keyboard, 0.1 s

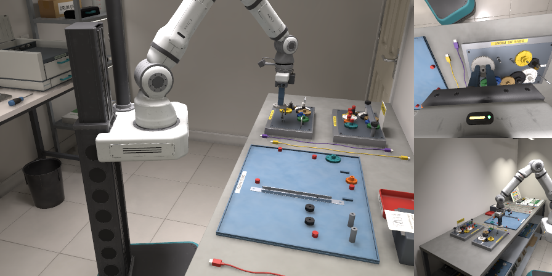R 291 492 1409, -1 100 -1, 28 1 96, 13. Base. Camera 615, 0 42 91, 100 0 0

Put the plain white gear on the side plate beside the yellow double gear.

> d9 w21 x13
